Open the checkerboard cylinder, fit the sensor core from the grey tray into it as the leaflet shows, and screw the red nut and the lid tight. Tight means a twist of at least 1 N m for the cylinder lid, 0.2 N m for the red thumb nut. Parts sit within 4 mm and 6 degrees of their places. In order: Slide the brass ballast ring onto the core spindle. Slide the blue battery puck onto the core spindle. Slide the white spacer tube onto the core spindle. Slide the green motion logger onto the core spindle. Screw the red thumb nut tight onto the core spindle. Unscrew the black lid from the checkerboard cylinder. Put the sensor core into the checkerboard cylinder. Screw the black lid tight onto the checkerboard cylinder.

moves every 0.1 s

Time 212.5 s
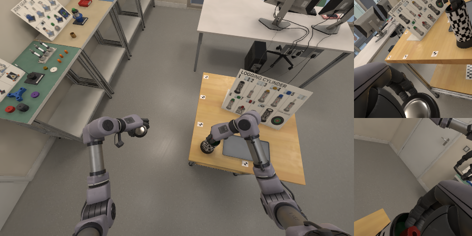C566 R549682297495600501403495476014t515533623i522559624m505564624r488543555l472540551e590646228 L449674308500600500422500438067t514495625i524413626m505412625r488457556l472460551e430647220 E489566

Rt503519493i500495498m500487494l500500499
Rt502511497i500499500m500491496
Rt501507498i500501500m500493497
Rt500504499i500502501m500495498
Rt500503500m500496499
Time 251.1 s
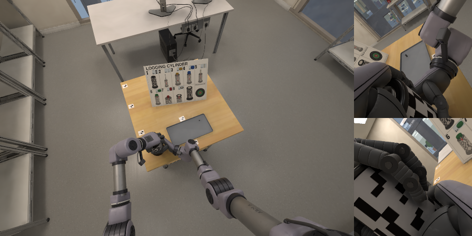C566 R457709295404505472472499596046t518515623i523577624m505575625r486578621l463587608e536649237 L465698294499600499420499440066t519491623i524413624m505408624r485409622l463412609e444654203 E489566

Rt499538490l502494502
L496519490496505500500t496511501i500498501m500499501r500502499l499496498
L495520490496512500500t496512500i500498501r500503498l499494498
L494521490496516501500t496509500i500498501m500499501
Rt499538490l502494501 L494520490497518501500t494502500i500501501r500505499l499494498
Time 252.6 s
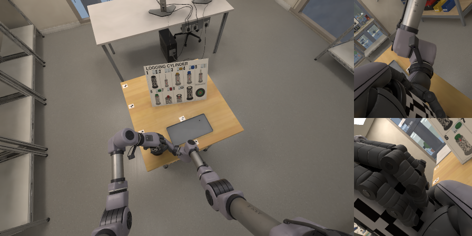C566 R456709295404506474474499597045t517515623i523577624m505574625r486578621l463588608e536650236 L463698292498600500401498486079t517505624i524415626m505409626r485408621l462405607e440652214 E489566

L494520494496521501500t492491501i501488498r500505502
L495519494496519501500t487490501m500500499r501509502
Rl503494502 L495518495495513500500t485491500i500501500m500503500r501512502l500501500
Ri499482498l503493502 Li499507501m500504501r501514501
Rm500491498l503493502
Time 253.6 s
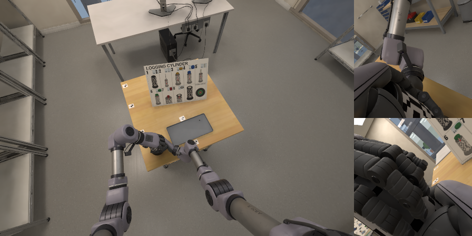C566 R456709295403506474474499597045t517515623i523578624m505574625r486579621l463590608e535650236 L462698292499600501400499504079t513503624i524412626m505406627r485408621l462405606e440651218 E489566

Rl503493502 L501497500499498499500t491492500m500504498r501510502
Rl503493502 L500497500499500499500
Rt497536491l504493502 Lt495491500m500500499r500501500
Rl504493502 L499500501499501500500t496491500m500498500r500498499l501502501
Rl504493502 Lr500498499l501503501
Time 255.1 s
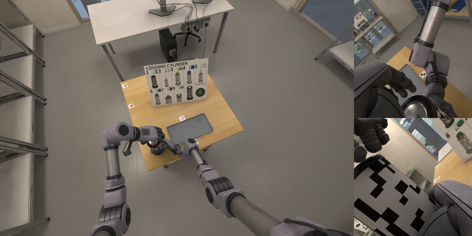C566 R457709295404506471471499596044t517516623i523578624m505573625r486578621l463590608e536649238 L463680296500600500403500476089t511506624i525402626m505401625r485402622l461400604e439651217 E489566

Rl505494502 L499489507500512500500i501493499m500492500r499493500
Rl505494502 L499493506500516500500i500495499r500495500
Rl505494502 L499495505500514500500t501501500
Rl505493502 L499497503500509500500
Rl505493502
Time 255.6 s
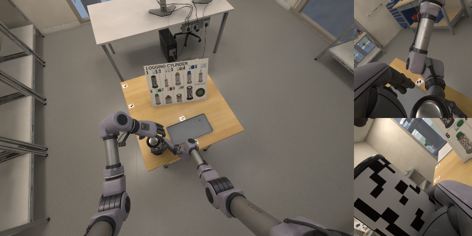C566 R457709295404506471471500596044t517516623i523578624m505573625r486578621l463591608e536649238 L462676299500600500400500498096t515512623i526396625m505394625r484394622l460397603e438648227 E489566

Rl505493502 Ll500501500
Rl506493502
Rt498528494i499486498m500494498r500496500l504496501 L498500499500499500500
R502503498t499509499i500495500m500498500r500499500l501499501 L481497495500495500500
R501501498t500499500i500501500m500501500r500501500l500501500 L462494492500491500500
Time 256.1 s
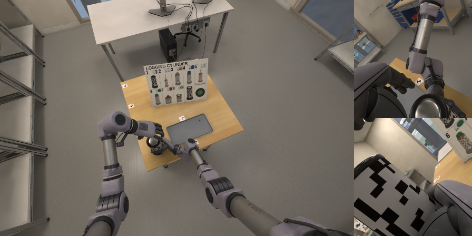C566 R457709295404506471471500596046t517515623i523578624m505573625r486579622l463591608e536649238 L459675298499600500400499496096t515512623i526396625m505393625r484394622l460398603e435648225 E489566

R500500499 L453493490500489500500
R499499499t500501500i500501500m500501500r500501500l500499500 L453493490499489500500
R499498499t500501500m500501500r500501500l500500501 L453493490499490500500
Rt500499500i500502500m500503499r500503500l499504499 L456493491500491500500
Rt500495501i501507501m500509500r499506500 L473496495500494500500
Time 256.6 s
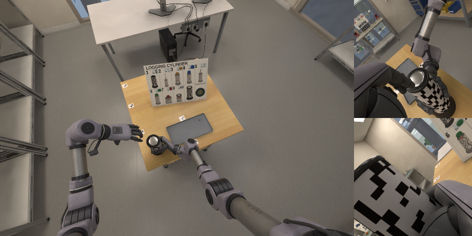C566 R457709295404506471471500596051t516512623i524580624m505576626r486580622l462594607e535649237 L435671294500600500403500478096t515512623i526396625m505393625r484394622l460398603e411644216 E489566

Rt499491502i501512501m500515500r499509500 L491499499
Rt499487501i501512500m500514500r499511500l500502499
Rt499485500i501510500m500512500r499511500l499504498
Rt500488500i501509500m500510500r499511500l499505497
Rt500491499i501509500m500511500r499509500l499505497
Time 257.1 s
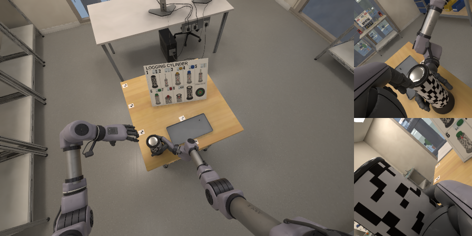C566 R456708295404505471471501596088t515493624i525598625m505595625r485597622l461600604e535649237 L431670293500600500403500474096t515512623i526396625m505393625r484394622l460398603e409643215 E489566

R500501500t500495499i501508499m500511500r499508500l499502499
R499501500r499507500
hold
hold
hold
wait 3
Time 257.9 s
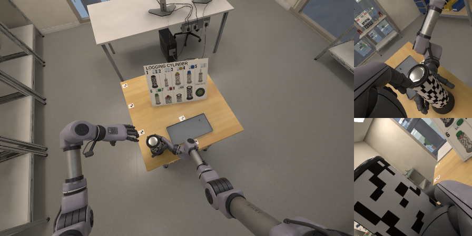C566 R456709295404505471471501596096t515488623i526605624m505606626r484607622l460602603e535649237 L431670293500600500403500474096t515512623i526396625m505393625r484394622l460398603e409643215 E489566

R516499502500505500500
R533496504500510500500
R543493501500512500500
R544488500500513500500
R546484496500513500500
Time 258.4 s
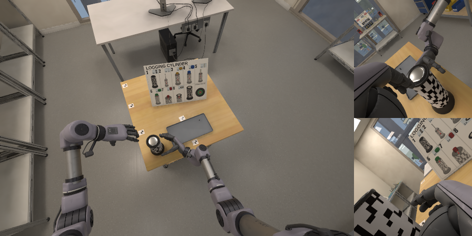C566 R476704297401506490490501600096t515488623i526605624m505606626r484607622l460602603e545654219 L431670293500600500403500474096t515512623i526396625m505393625r484394622l460398603e409643215 E489566

R546481491500511499500
R544480485500508498500
R544479480501506496500
R542480476500504495500
R539481477500503496500
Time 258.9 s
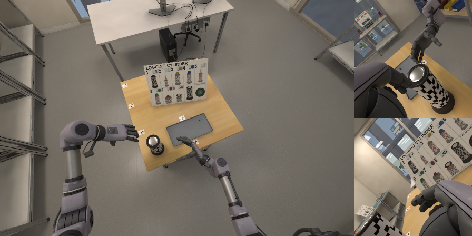C566 R500694287401514502503501600096t515488623i526605624m505606626r484607622l460602603e561652193 L431670293500600500403500474096t515512623i526396625m505393625r484394622l460398603e409643216 E489566

R523488486500502498500
L500500500
hold
hold
hold
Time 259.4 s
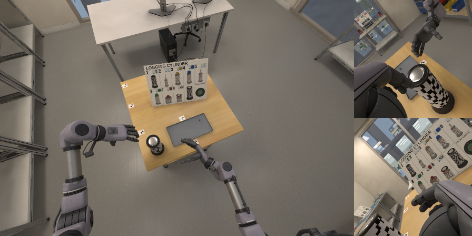C566 R503692285401515504504501600096t515488623i526605624m505606626r484607622l460602603e566649188 L431670293500600500403500474096t515512623i526396625m505393625r484394622l460398603e409643215 E489566

hold
R500500500
hold
hold
hold
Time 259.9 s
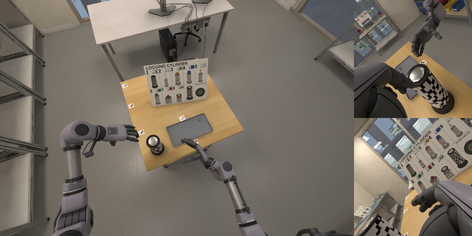C566 R503692285401515504504501600096t515488623i526605624m505606626r484607622l460602603e566649188 L431670293500600500403500474096t515512623i526396625m505393625r484394622l460398603e409643215 E489566

hold
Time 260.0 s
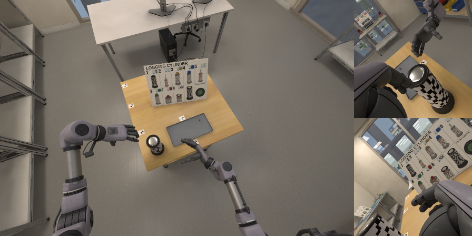C566 R503692285401515504504501600096t515488623i526605624m505606626r484607622l460602603e566649188 L431670293500600500403500474096t515512623i526396625m505393625r484394622l460398603e409643215 E489566

hold
hold
hold
hold
hold
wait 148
done
